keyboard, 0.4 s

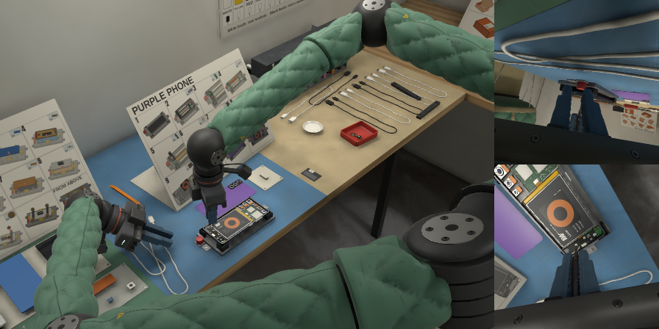R -89 914 913, 0 100 0, 34 0 -94, 9. L -196 957 881, 84 53 6, -6 0 100, 14. Base. Camera 994, 0 64 77, 100 0 0

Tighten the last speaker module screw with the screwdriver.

R> f2 x8
